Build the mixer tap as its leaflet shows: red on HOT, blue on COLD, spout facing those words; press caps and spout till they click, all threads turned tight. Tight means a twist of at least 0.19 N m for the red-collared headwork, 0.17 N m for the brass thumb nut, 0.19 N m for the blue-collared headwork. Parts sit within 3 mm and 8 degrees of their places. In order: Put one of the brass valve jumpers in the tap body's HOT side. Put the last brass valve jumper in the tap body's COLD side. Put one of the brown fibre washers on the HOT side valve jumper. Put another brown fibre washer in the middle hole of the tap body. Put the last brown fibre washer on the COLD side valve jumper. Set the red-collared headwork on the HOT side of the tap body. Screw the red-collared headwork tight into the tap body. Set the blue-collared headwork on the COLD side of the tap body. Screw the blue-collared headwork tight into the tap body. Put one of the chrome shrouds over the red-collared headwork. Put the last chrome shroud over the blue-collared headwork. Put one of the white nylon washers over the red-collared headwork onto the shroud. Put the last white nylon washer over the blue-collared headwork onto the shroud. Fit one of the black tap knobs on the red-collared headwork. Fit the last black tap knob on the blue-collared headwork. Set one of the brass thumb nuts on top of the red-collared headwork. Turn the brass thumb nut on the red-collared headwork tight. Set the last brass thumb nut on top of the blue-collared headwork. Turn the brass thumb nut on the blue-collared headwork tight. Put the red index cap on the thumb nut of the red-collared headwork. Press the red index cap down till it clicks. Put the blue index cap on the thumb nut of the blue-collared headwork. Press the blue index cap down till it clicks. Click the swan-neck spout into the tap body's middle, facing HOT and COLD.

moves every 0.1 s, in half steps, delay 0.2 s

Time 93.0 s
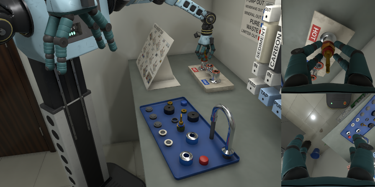C531 R469536353500600500561500580112t519434631i519566631m481566631r481434631e394477337 L585621546500600500580500560026t519521631i519479631m481479631r481521631e520528533

L496498499500350500500
L496498499500352500500
L496498499500352500500
L498498499500352500500
L498496499500358500500
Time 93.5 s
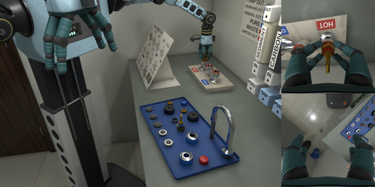C531 R469536353500600500561500580112t519434631i519566631m481566631r481434631e394477337 L585621547500600500491500600026t519521631i519479631m481479631r481521631e520527533

L498498499500394500500
hold
hold
hold
hold
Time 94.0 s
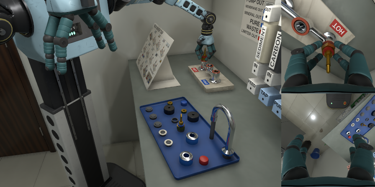C531 R469536353500600500561500580112t519434631i519566631m481566631r481434631e394477337 L585621547500600500426500567026t519521631i519479631m481479631r481521631e520528533

hold
Lt500495500i500505500m500506500r500494500
Li500509500m500510500r500490500
Lt500495500i500504500m500505500r500495500
Lt500494500i500504500m500505500r500495500
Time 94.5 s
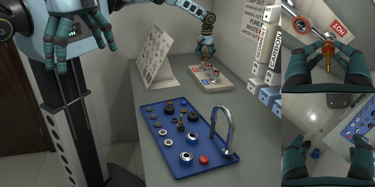C531 R469536353500600500561500580112t519434631i519566631m481566631r481434631e394477337 L585621547500600500425500566022t519519631i519481631m481481631r481519631e520528533

Lt500496498i500505498m500505498r500495498
Lt500482491i500526487m500527486r500473486
L496498499500506500500t500475486i500536477m500536476r500464476
L496498499500544500500t500480489i500531481m500530480r500469480
L496496499500588500500t499484491i500527483m500526483r500472482
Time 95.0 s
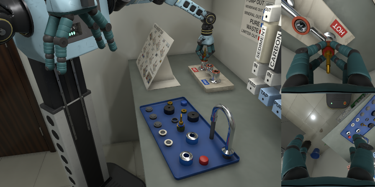C531 R469536353500600500561500580112t519434631i519566631m481566631r481434631e394477337 L585621547500600500425500566003t519510629i519490629m481492629r481509629e520528533

L494496500500624500500t498487494i500524486m500522486r500475485
L494496500500640500500t498488494m500522487
L496496501500646500500t498487493i500525485m500523485r500474484
L496496501500648500500t498485492i500527483m500525484r500473483
L496496501500650500500
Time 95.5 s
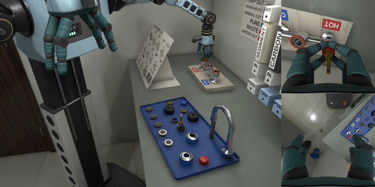C531 R469536353500600500561500580112t519434631i519566631m481566631r481434631e394477337 L585621546500600500479500598000t520508628i519491629m481494628r481508629e520528533

L496496501501650498500t498487493i500525485m500523485r500474484
L496496501501650498500m500522486r500475485
L496496501501648498500t499488494i500524486r500476486
L498496501500648500500i500523487m500521487
L498496501500648500500
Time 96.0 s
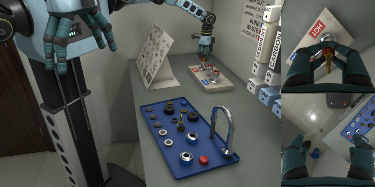C531 R469536353500600500561500580112t519434631i519566631m481566631r481434631e394477337 L585622546500600500572500570000t520507628i519491629m481494628r481508629e520527533

L498496501500650500500r500477486
L498496501500650500500t498489495i500523487r500477487
L498496501500650500500
L498496501500648500500i500522488m500520488
L498498499499648498500
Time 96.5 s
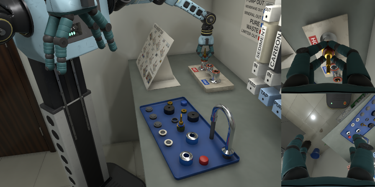C531 R469536353500600500561500580112t519434631i519566631m481566631r481434631e394477337 L585622546499600500597501477000t520507628i519491629m481494628r481508629e520528533

L498498499498648499500t498490495i500521489m500519489r500479488
L498498499498650499500i500520489m500518489
L498498499500650500500m500518490r500480489
L498498499500650500500
L498496499500648500500
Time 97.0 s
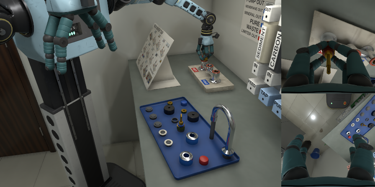C531 R469536353500600500561500580112t519434631i519566631m481566631r481434631e394477337 L585622547499600500533500406000t520508628i519491629m481494628r481509629e520528533

L498498499500648500500
L498498499498648499500t499491496i500519490m500517490
L497498497498650499500
L497498497500642500500
L497498497500606500500r500481490
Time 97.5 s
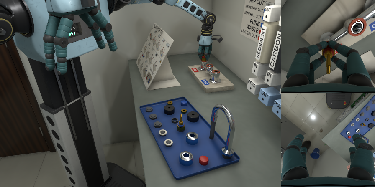C531 R469536353500600500561500580112t519434631i519566631m481566631r481434631e394477337 L585622547500600500438500421001t520508628i519491629m481494629r481508629e520528533

Li500518490m500517491
Lm500516491
hold
hold
hold
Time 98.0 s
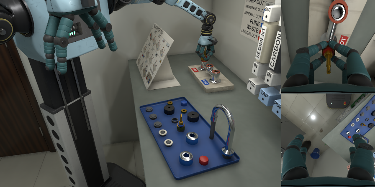C531 R469536353500600500561500580112t519434631i519566631m481566631r481434631e394477337 L585622547500600500406500467001t520508628i519491629m481494629r481508629e520528533

Lt499492496i500517491r500482490
Lt499497498i500511495m500509495r500489494
Lt499506501i500498499m500496500r500502499
Lt499512503i500489502m500487502r500511502
Lt499513503i500488502m500486502r500512502
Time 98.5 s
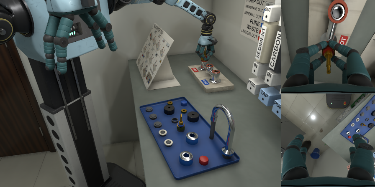C531 R469536353500600500561500580112t519434631i519566631m481566631r481434631e394477337 L585622547500600500406500467002t520509628i519490629m481493629r481509629e520528533

Lt499510502i500488502m500486502r500513502
Lt499504500i500494501r500506501
L498498501t499500500i500499500m500498501r500502500
L498498501500492500500t500499500m500501500r500499500
L498496501500456500500
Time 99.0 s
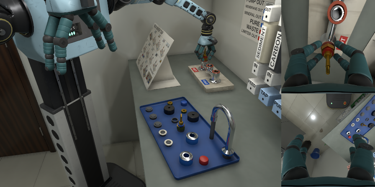C531 R469536353500600500561500580112t519434631i519566631m481566631r481434631e394477337 L585622546500600500406500467028t519522631i519478631m481477631r481522631e520528533

L496496499500412500500
L496496499500376500500
L496496499500360500500
L498498499500354500500
L498498499500352500500
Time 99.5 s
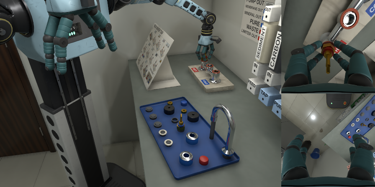C531 R469536353500600500561500580112t519434631i519566631m481566631r481434631e394477337 L585621546500600500430500429026t519521631i519478631m481478631r481521631e520528533

L496498499500352500500
L496498499502350501500
L496498499502350501500
L498498499502350501500
L498498499501352498500
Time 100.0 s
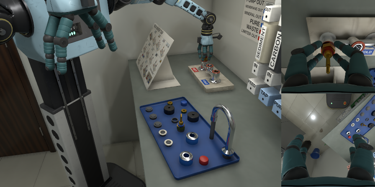C531 R469536353500600500561500580112t519434631i519566631m481566631r481434631e394477337 L585621546499600500522500402026t519521631i519479631m481479631r481521631e520528533

L498498501501352498500
L496498501500352500500
L496498501500350500500
L496496499500350500500
L496498499500350500500
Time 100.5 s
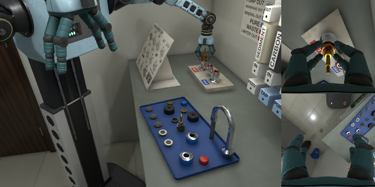C531 R469536353500600500561500580112t519434631i519566631m481566631r481434631e394477337 L585621547500600500594500466026t519521631i519479631m481479631r481521631e520528533

L498498499500352500500
L498498499500352500500
L498498499500352500500
L496498499500350500500
L496496499500350500500
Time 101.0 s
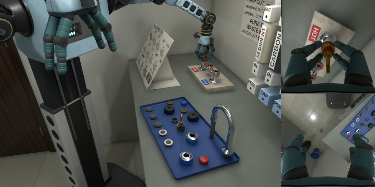C531 R469536353500600500561500580112t519434631i519566631m481566631r481434631e394477337 L585621547500600500579500561026t519521631i519479631m481479631r481521631e520528533

L498496499500350500500
L498496499500350500500
L498498501500352500500
L496498501500352500500
L496498501500358500500
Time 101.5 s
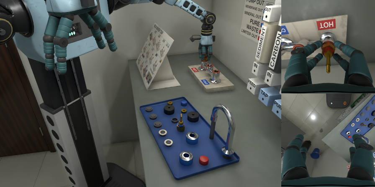C531 R469536353500600500561500580112t519434631i519566631m481566631r481434631e394477337 L585621546500600500490500600026t519521631i519479631m481479631r481521631e520527533

L496498499500396500500
L498498499500438500500
hold
hold
hold
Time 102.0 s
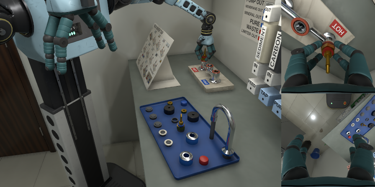C531 R469536353500600500561500580112t519434631i519566631m481566631r481434631e394477337 L585621547500600500425500566026t519521631i519479631m481479631r481521631e520527533

hold
Lt500495500i500506500m500506500r500495500
Li500510500m500510500
Lt500494500i500505500m500505500r500495500
Lt500495500i500505500m500505500r500495500
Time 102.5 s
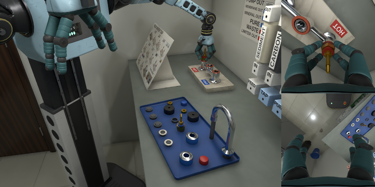C531 R469536353500600500561500580112t519434631i519566631m481566631r481434631e394477337 L585621547500600500424500565021t519519631i519481631m481481631r481519631e520527533

Lt500497500i500501500m500501500r500497500
Lt500491496i500515494m500515494r500486494
Lt500483492i500527487m500526487r500475487
Lt500486494i500523489m500523489r500479490
L496496499500508500500t500488494i500522488m500521488r500480489
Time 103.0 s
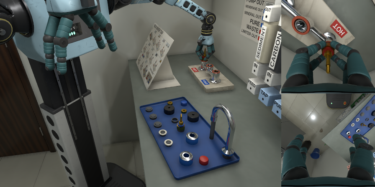C531 R469536353500600500561500580112t519434631i519566631m481566631r481434631e394477337 L585621547500600500424500565005t519511630i519489630m481490630r481511630e520527533

L496496501500546500500t499490495i500519490m500518490r500482491
L496498501500588500500t499492496i500516491m500515492r500484492
L496498501500624500500t499493497i500515492m500514493r500485493
L496498501500640500500
L496498501500646500500t499491496i500518491m500516492r500483492
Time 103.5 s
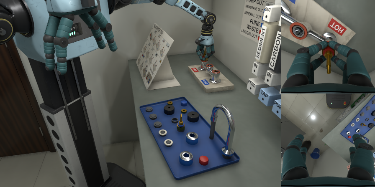C531 R469536353500600500561500580112t519434631i519566631m481566631r481434631e394477337 L585622546500600500444500583001t520508629i519491630m481492629r481510629e520528533

L496498501500648500500i500519490m500518491r500481491
L496498501500650500500t499490495i500520489m500519490r500481490
L496498501500650500500i500519490m500518491r500482491
L498498501500650500500t499491496m500517491r500483491
L498498501500650500500i500518491r500483492
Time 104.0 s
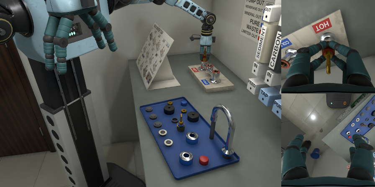C531 R469536353500600500561500580112t519434631i519566631m481566631r481434631e394477337 L585622546500600500538500593001t520508629i519491630m481492629r481509629e520528533

L498498501500650500500t499492496m500516491
L498498499500650500500i500517491r500484492
L498498499500650500500m500516492
L498498499498650499500
L498498499498650499500
